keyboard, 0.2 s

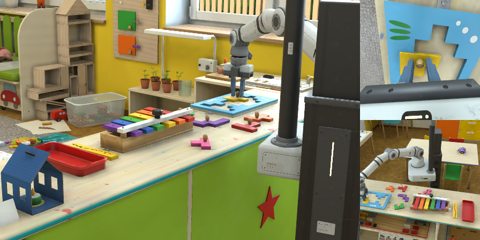R 240 527 2365, 0 100 -1, 89 0 -46, 25. Base. Camera 562, 0 26 97, 100 -2 0

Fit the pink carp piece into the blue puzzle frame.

> r6 z11
